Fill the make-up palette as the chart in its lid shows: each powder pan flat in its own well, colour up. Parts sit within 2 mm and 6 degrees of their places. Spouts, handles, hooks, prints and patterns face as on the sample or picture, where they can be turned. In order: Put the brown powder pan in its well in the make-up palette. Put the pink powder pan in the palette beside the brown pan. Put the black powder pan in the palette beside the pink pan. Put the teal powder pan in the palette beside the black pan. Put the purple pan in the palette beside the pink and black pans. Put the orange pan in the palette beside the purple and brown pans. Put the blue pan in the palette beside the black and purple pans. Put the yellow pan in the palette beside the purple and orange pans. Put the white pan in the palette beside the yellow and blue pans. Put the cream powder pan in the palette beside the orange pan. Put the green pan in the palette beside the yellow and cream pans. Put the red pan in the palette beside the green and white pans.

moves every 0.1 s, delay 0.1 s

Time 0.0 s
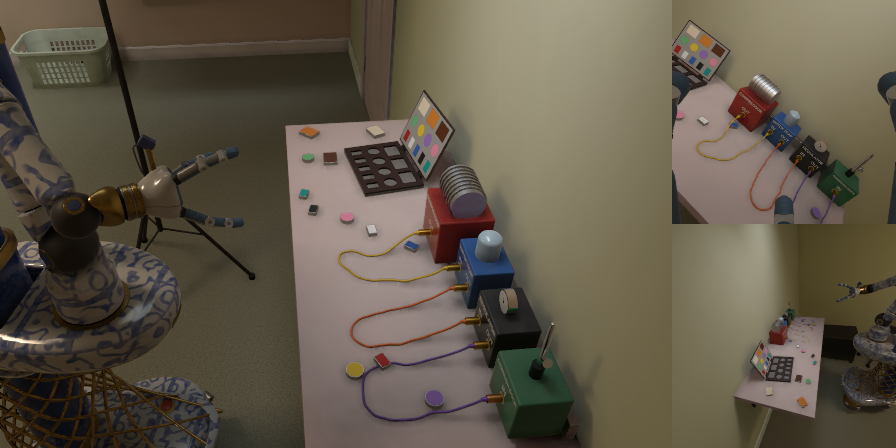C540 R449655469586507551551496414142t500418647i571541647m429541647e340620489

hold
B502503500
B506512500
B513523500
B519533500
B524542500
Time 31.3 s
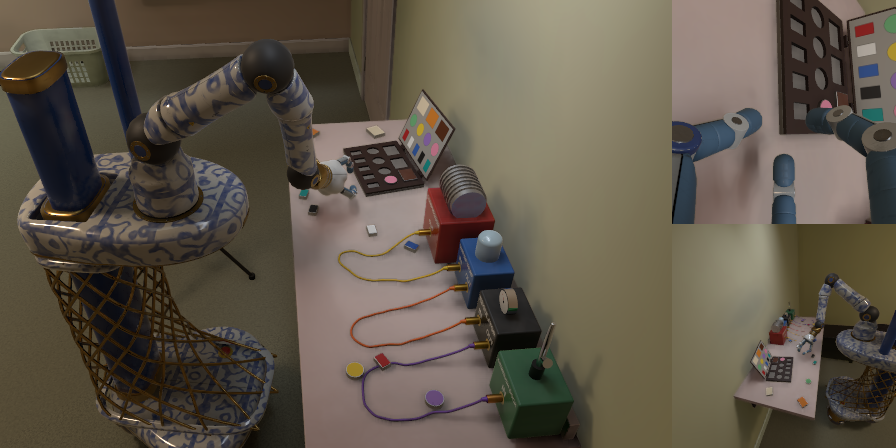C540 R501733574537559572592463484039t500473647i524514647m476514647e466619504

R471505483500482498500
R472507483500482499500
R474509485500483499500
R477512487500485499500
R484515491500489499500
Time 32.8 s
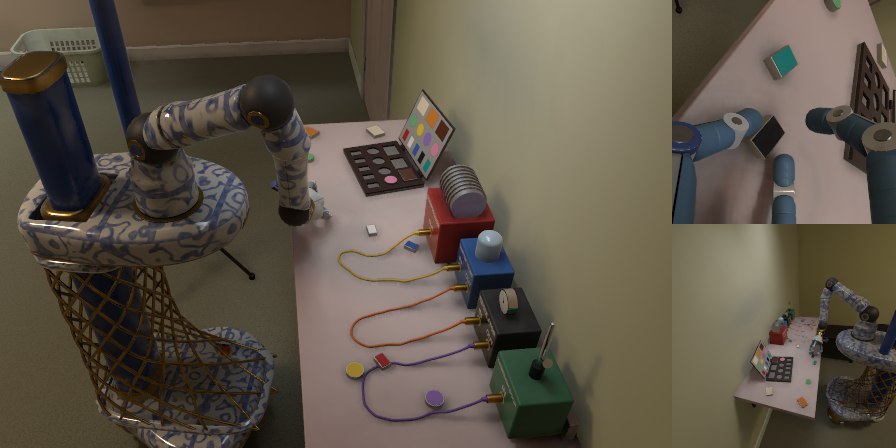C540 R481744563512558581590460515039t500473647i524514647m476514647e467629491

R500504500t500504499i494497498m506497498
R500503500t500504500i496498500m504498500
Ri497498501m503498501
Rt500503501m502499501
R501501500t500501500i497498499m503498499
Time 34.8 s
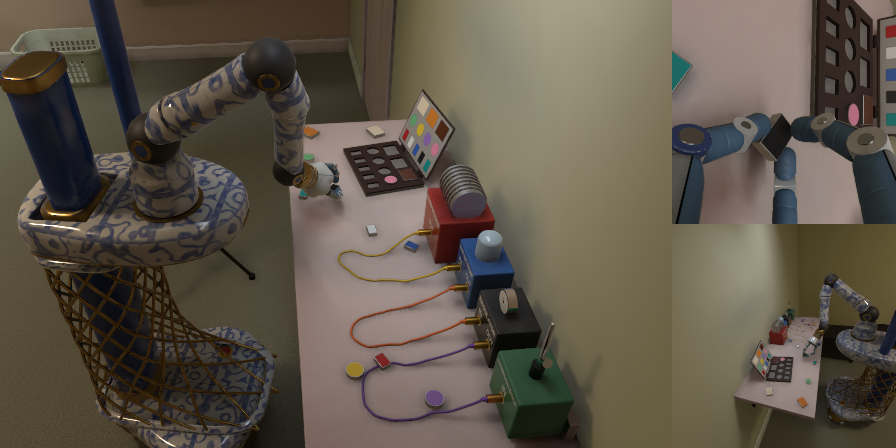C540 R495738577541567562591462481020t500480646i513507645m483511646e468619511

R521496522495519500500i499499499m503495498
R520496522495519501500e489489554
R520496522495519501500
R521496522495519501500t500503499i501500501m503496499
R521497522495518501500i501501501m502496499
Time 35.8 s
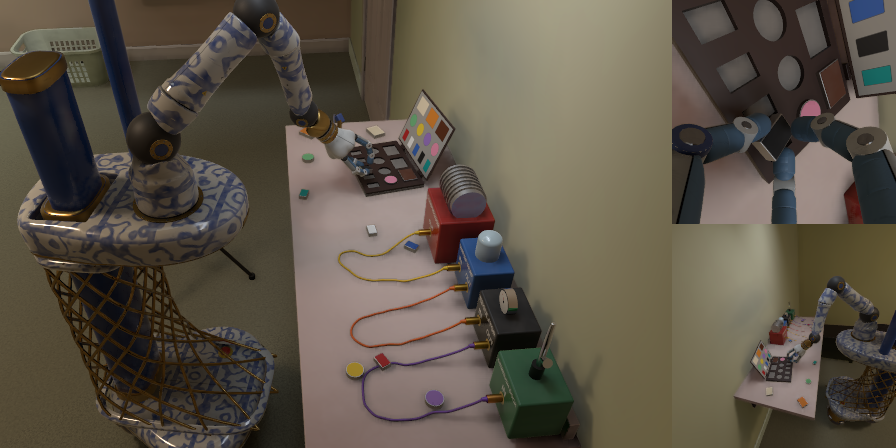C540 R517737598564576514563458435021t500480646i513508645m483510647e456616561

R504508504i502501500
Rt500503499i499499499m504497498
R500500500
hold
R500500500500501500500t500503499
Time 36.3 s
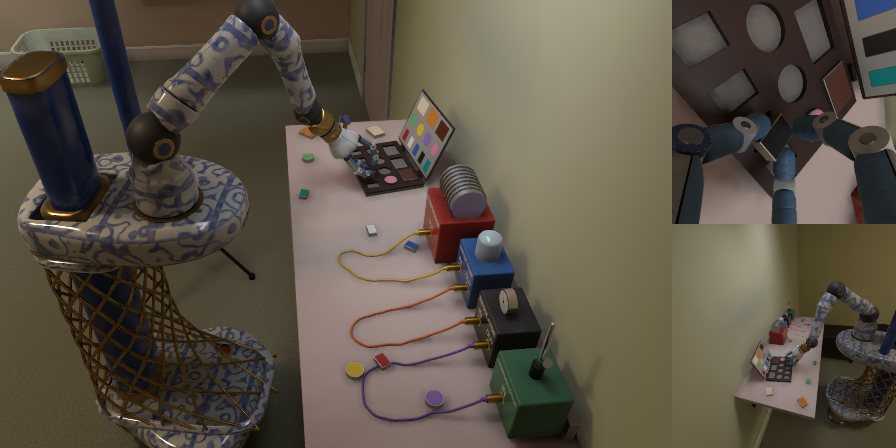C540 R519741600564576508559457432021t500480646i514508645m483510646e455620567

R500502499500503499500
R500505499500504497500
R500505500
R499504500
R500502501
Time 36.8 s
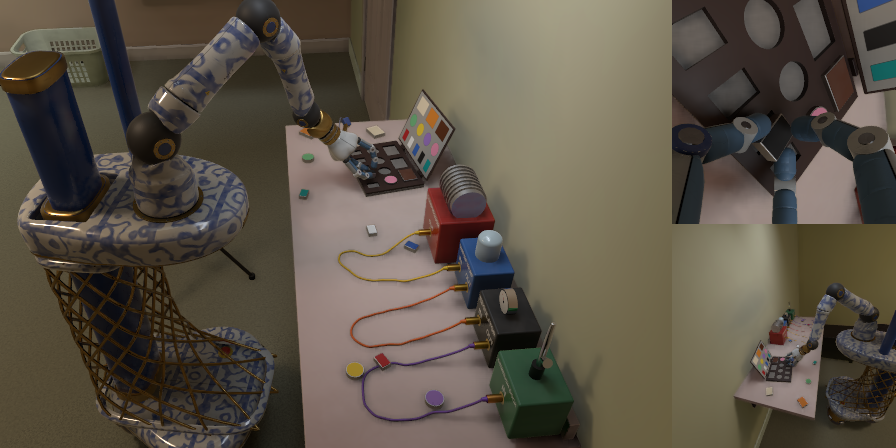C540 R519742600567574505555455430020t500480646i513507645m483511646e456622569

R501500501501500500500m502496499
R502500499506500499500
R502501497510500499500
R502502497510500497500
R501501498507500496500m502497499
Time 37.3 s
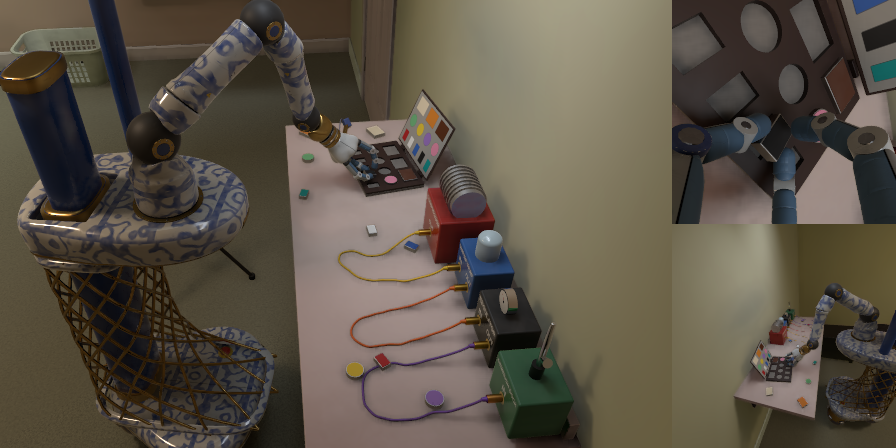C540 R520743600567573511555461426021t500480646i513507645m483510647e459622565

R500500500503499497500t500501500m501499500
Rt500499500m499500500
Rt500498500i501501500m499501500
Rt500498500i502501500m498501500
Rt500498500i503502500
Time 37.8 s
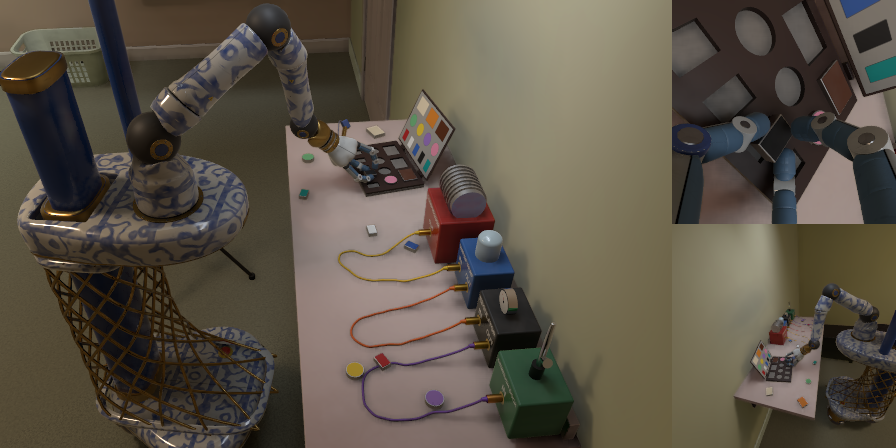C540 R520743600570569516554463424022t500479646i513507645m482511647e462624563

Rm498501500
Ri504502501
Rt500498500i505503501m498501500
R500498500t500497500i506503501m497501499
R500497500i505503501m497501500
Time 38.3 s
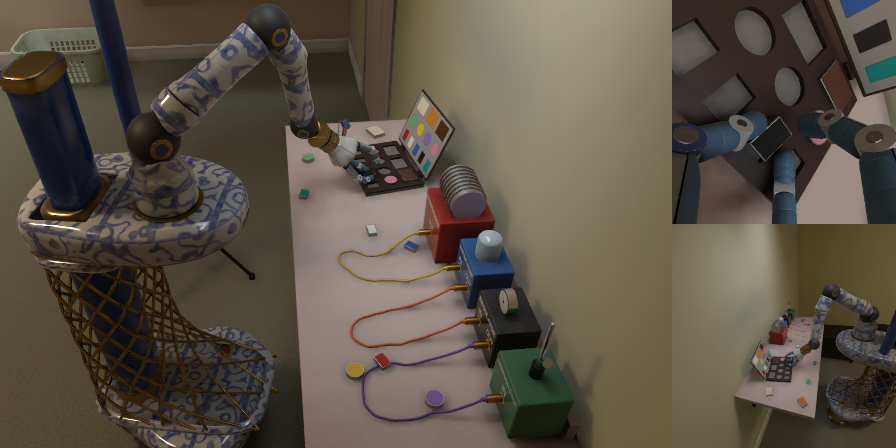C540 R520743600570570516554463424030t500476646i519510645m479512647e462624563

Rm498501500
R500499500t500499500
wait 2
R500497499m501500500
R500493499t500503499i496498499m505497498
R500492500t500501500i500500501m501500500
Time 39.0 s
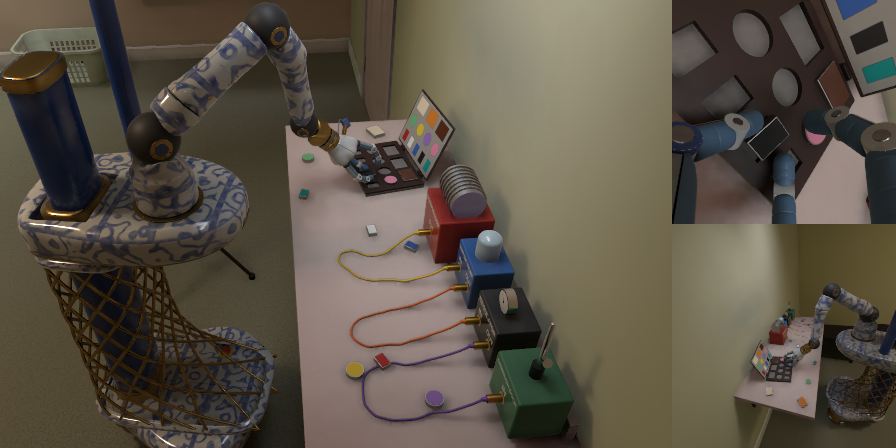C540 R520742600570570516554463424036t500474646i523513646m477513647e461623562

R501493500t500502500i497498499m504498499
R504495499498500499500t500499501i501501501m498501501
R507497498496499497500
R508499498494499496500
R509500497494499497500
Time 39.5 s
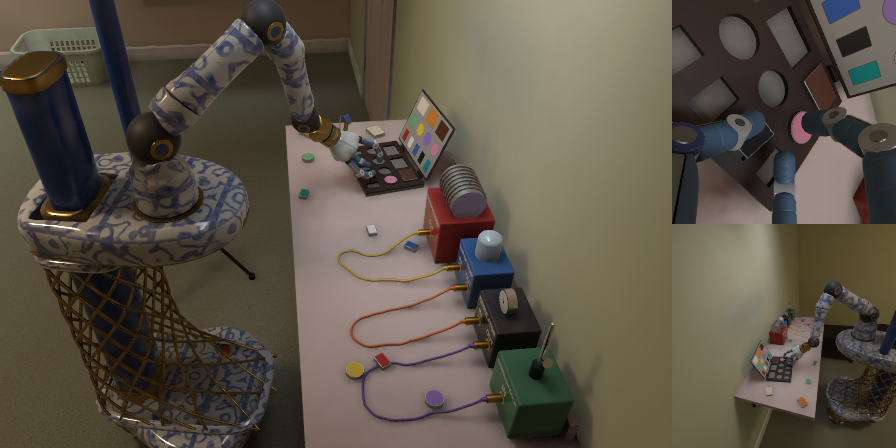C540 R522739599571568514554460426033t500475647i521512646m479512646e459621563

R509499497494498497500
R509499497494498496500
R509499498494499496500
R508500498495499497500
R505502498497499498500
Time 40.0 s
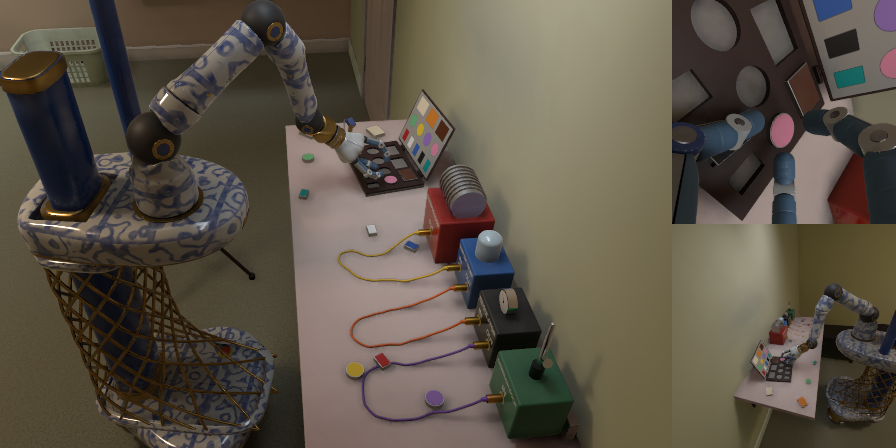C540 R527739598576565509552448433034t500475647i522512647m478513647e458623567

R502505499
R500506500
R500505500
R499504499
R498503499
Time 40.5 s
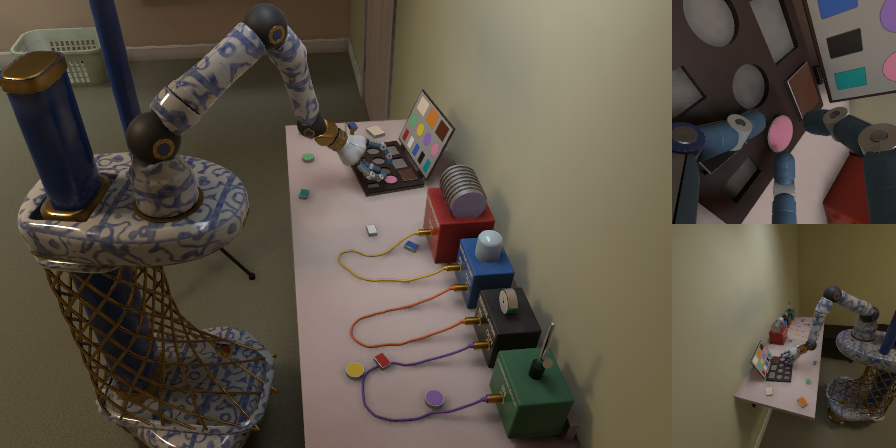C540 R529741597577564508552445434034t500475646i522512647m478513647e459626568

R498501499
R497500500
R497500499
hold
R498500499
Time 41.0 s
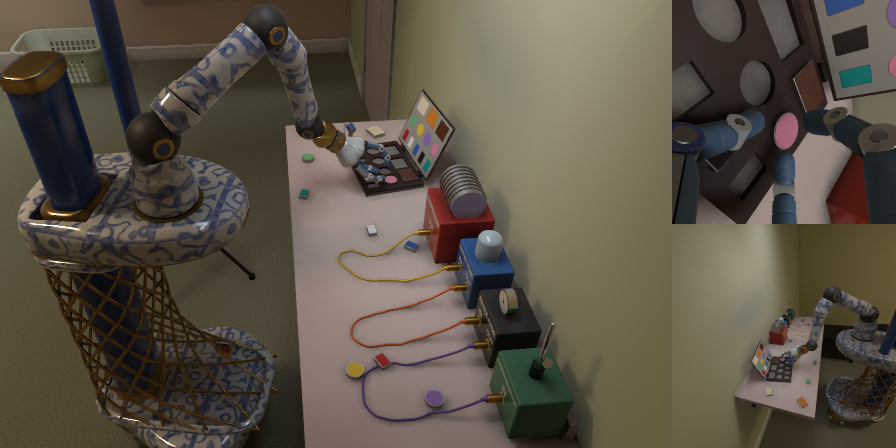C540 R527742597577564508552445434034t500475647i522512647m478513647e460626568

hold
hold
R501500500t500498500
R502500501
R503500501
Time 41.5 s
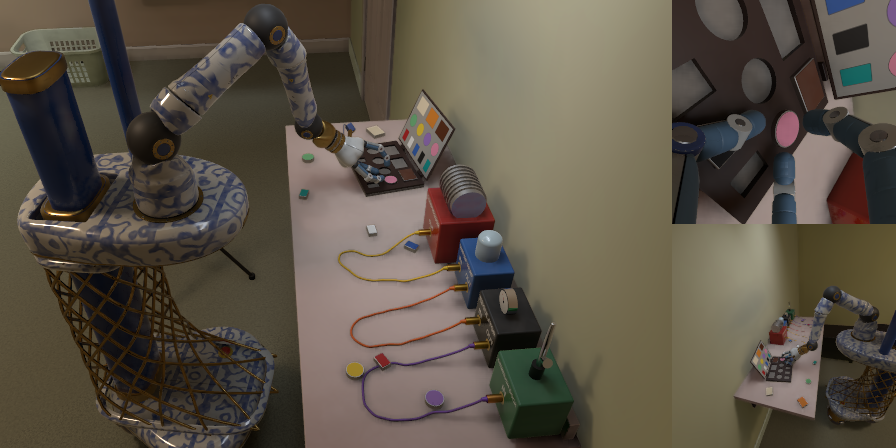C540 R527741597577564508552445434034t500475646i522512647m478513647e460626568

R503499501
R503499500
R502499500
Rt500501500
hold
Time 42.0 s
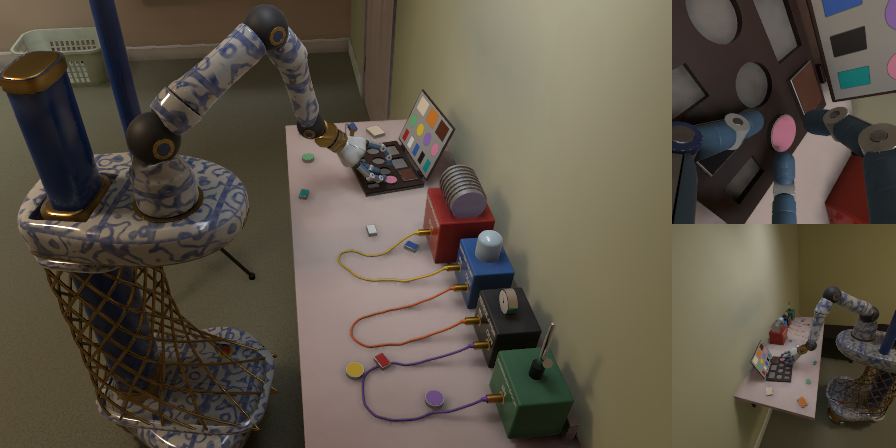C540 R528741597577564508552445434035t500474646i522512647m478513647e460626568

hold
R496492499500498500500t500498500i502501500m498501500
R491486497501496501500
R484485493502491501500
R478489491502487501500
R473493490503484501500
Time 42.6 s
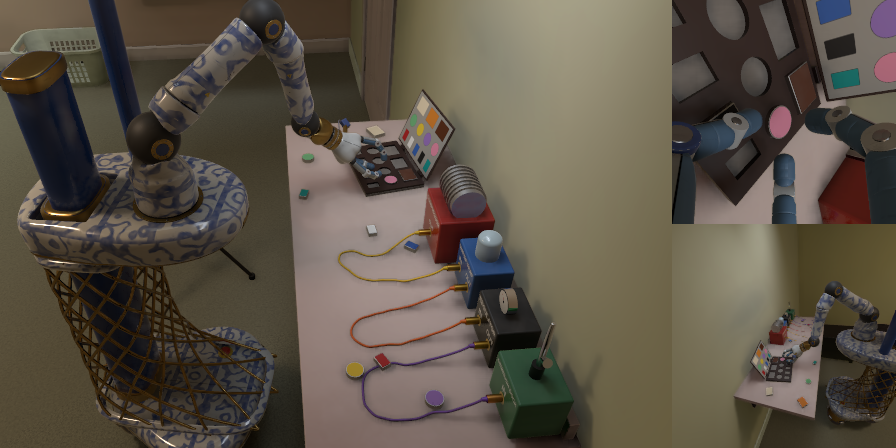C540 R523736595575564516559447439038t500473646i523513647m477514647e458620563

R471496490504483501500
R470498489504482501500
R470499489503482502500
R470500489504482502500
R470501489504482501500
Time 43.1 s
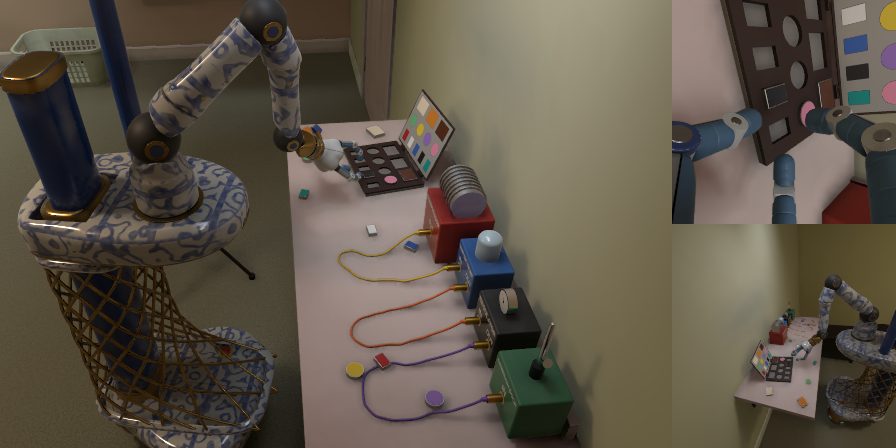C540 R507734590564564543577452458038t500472646i524513647m476514647e461614548

R471502489504482501500
R470502489504482502500
R470502489504482502500
R470502489503482502500
R471504489503482502500
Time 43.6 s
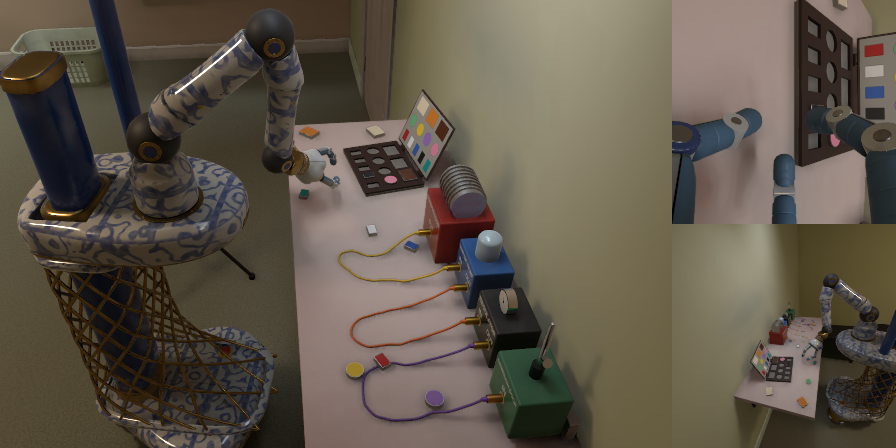C540 R490734585544561565588456482039t500472646i524513647m476514647e466615532

R471506489504482501500
R473509490504483501500e510513481
R477511491503485502500
R484514494502490501500
R491515496501494500500
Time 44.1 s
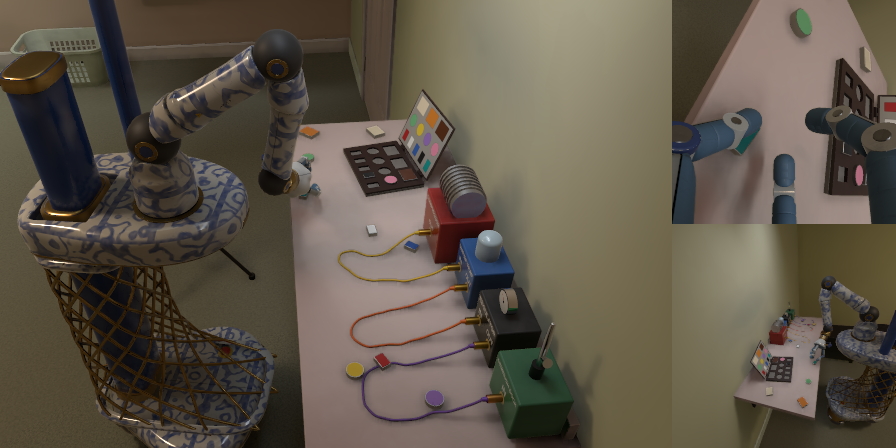C540 R475738581522558579591459505039t500472646i524513647m476514647e470621521

R495510499
hold
hold
hold
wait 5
R502503501500498501500
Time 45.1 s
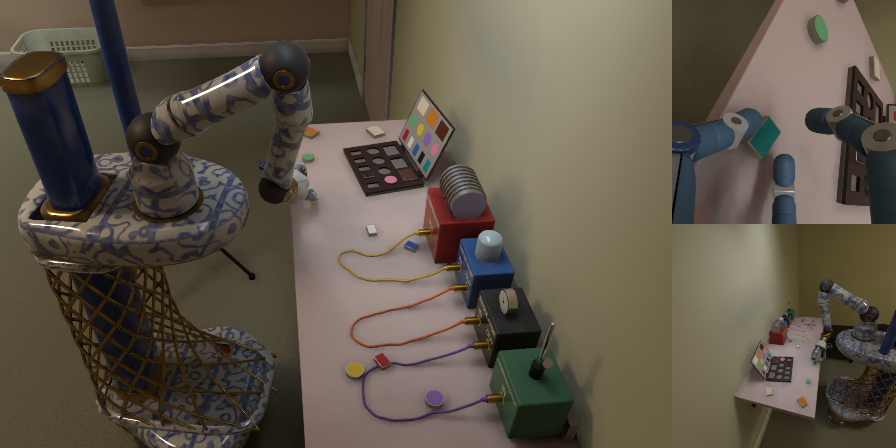C540 R473742580519557580591459508039t500472646i524513647m476514647e473626520

R502506501500497501500
R502508500
R501507500500499500500t500502500i497499500m503498500
R500505500i496498499m503498499
R500504500t500504499i494497498m505497498
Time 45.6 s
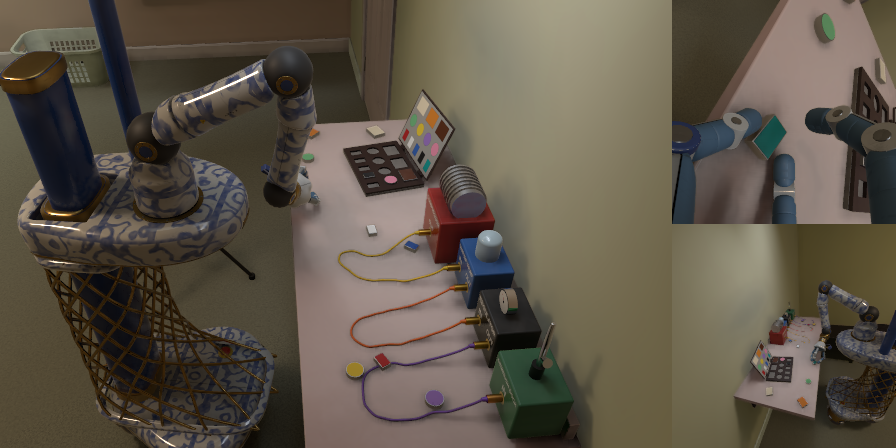C540 R474745581516557580591459511038t500473646i523513647m477514647e475629519

Rt500504500i496498500m503498500
R500501500t500504501i497498501m503498501
Rt500503501
R500501500t500501500i499499500m501499500
Rt500504498i494497497m506497497
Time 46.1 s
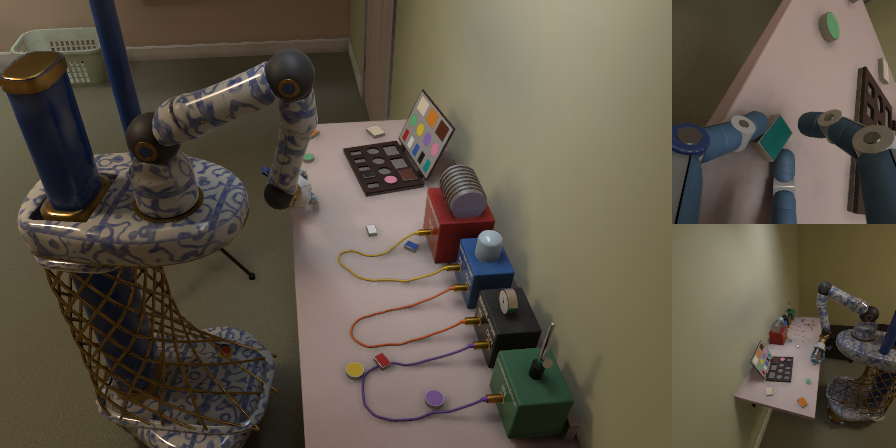C540 R474746581516557580591459511027t500478647i518511647m481511647e476630519

Rt500504498i494496497
Ri496497498m504497498
Rm502497500
R500498500
R503492501500502501500m502496499
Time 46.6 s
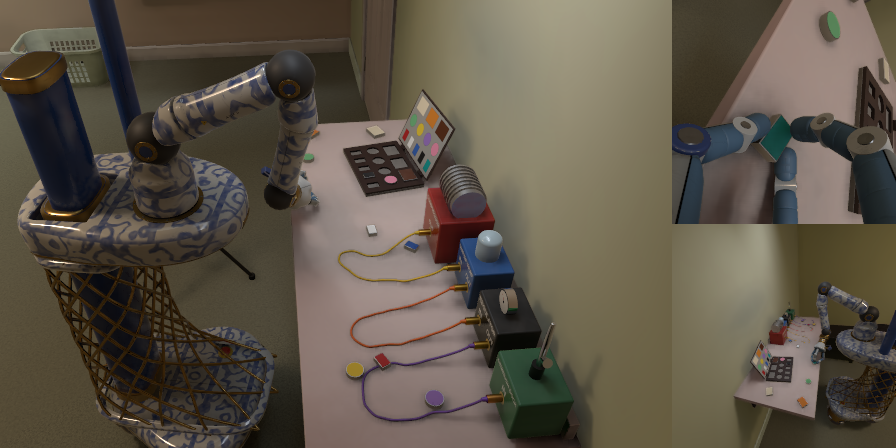C540 R474746581516557580591459511020t500480646i513507644m484511646e476630519

R507486501499505501500
R513485503499509502500
R519487504499513504500
R524489505498516505500
R526491505498517504500
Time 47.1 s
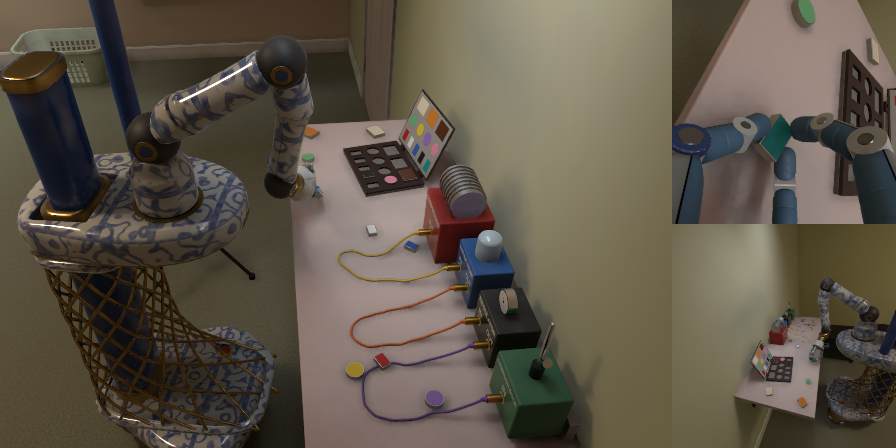C540 R478741581522559578593462502020t500480646i513507644m484510646e471623521

R526493505498517504500
R526494505498517505500
R526495505498517505500
R526496506498518504500i499500500m502495498
R526496506498518504500t500503499m503495498e491491523
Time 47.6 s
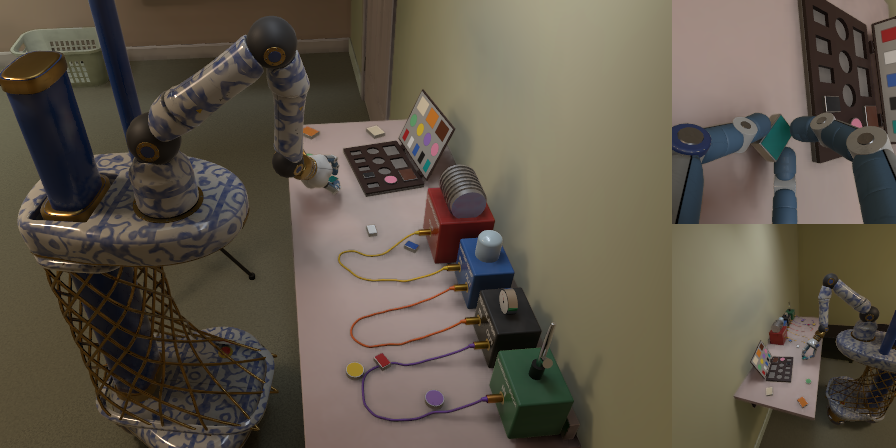C540 R495737584540566564592471472020t500480646i513507644m484510646e467616527

R526495506498517504500i498499500
R526496505497517505500
R527497505497518505500t500504499
R526498506498518504500
R525499506498517504500
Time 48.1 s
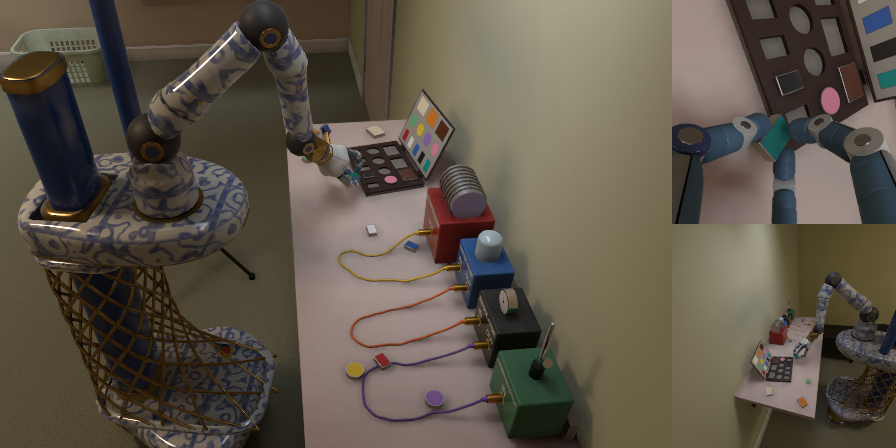C540 R510736587552573545580477444019t500480646i511506644m483510646e462612538

R524501505498516504500
R521505505498514504500t500502500i502501501m502496499
R515509504498510503500t500501500i503502501m501497499
R509511502499506501500
R504508500499503500500t500501499i503502501m500498500
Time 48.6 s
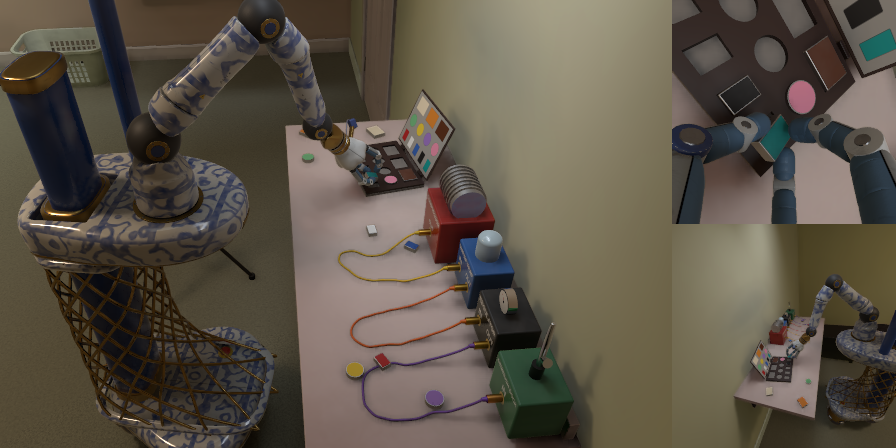C540 R521738589556578528564480426020t500479647i512507645m483510646e460615551

Rm500499500
hold
Rt500502499i499500500m503498499
Rt500503499i498499499m504497498
R500502499500501497500
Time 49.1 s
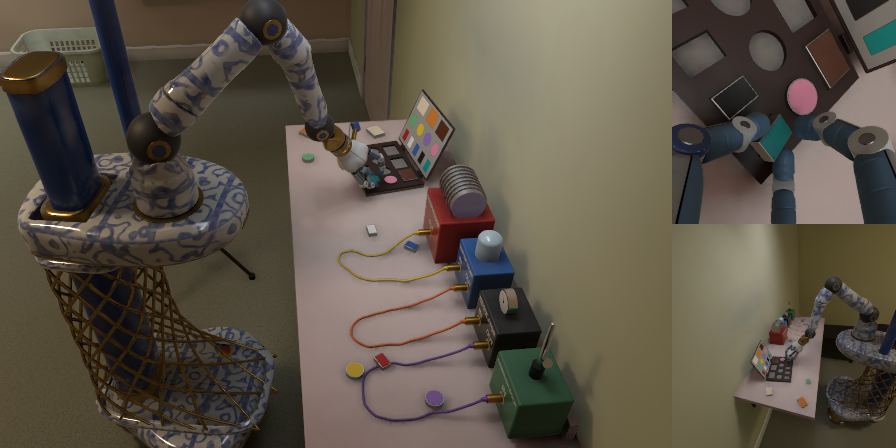C540 R522740589557578526562480424022t500479646i514508646m482510647e461616553

R499505499501501495500t500503499i498499499
R499506499
R500504499
R501501499
R501501499499500499500
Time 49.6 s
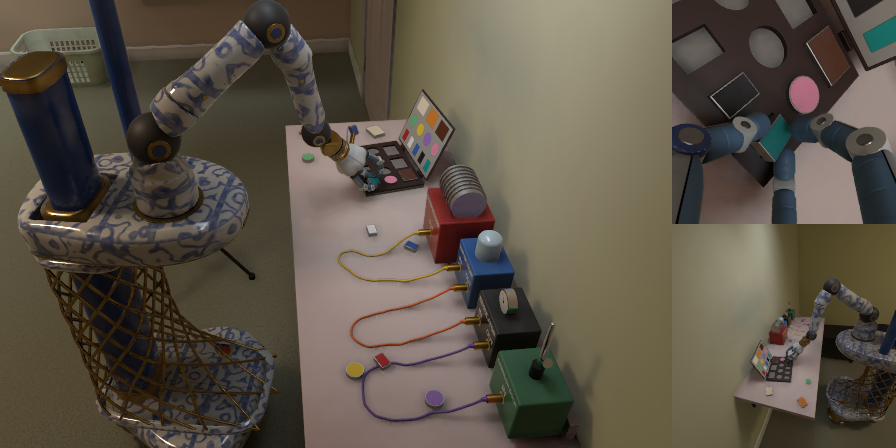C540 R522742589560575526560478423020t500479646i512507645m483510646e462619554

R501502501495501497500
R501502503491501495500
R500501504492500494500
R500501502496500494500m502498499
R500500501499500496500t500501500m501499500
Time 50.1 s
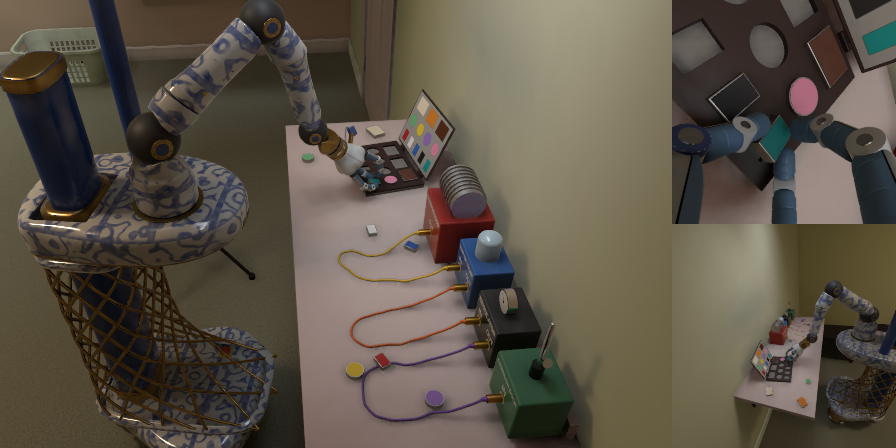C540 R523743589565574519558467426020t500479646i512507645m483510646e459620563

Rt500499500i501500500m499500500
Rt500498500i501501500m499500500
R501500500t500498500i502501500m498501500
Rt500498500i503502500m498501500
Rt500498500
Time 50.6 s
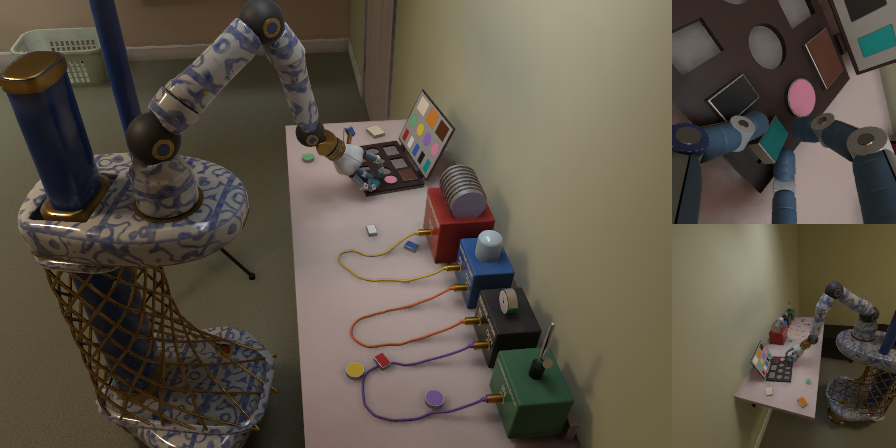C540 R523743590568571518557464426023t500477646i513508645m482511646e458621564

Rt500499500i505503501
R499499500t500499500i505503501m498501500
R499498500t500497500i506503501m497502500e497499504
R500497500i505503501
Rm498501500
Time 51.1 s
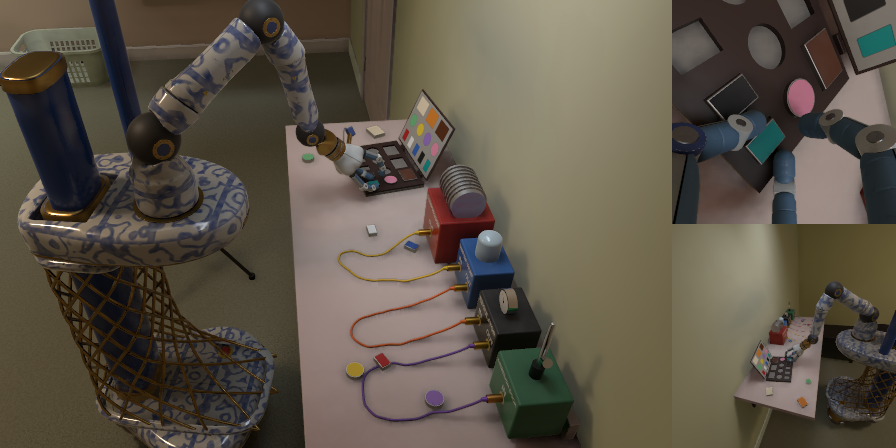C540 R523743590568571518557464426031t500475646i519511646m479512646e458621565

hold
Rm499500500
R500499500i501500500
R500498499t500497500i504502500m497502500
R500493495500501500500t500491500i508505500m492504500
R501487488500503499500i508505500m492504500
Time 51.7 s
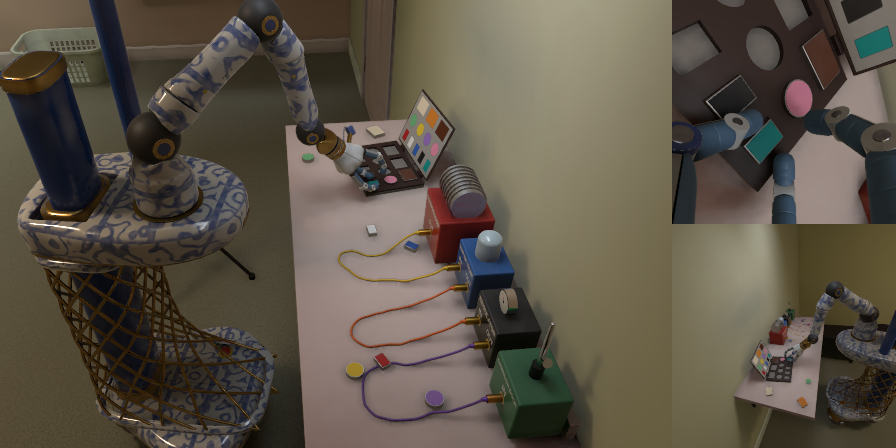C540 R523742589568571518557464426037t500473646i523513646m477513647e457620565

R503484475500506499500m494503500
R504486462499508499500
R505489453499509498500
R506492449499511498500
R507495448499511498500
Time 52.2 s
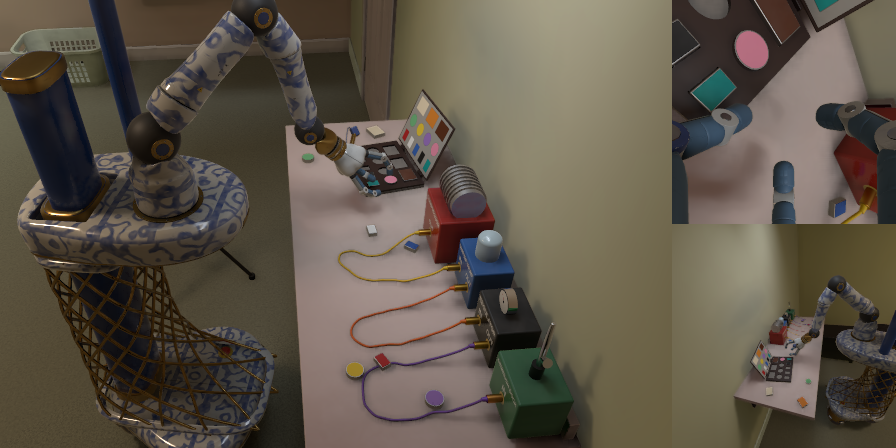C540 R525735574571570510548462421055t500465646i531518646m469517647e456614558

R506497449499511498500
R506498448499511498500
R506498449499511498500
R506498448499511498500
R506499448500511498500e507502485
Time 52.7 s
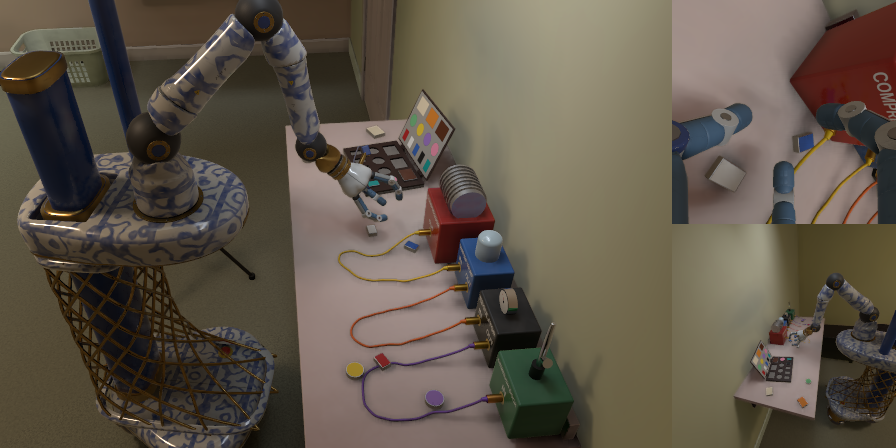C540 R529733545574567494529460413055t500465646i531518646m469518647e459612548

R506499448500511498500
R506499449499511498500
R506500448499512498500
R506500448499511498500
R506499448499511498500
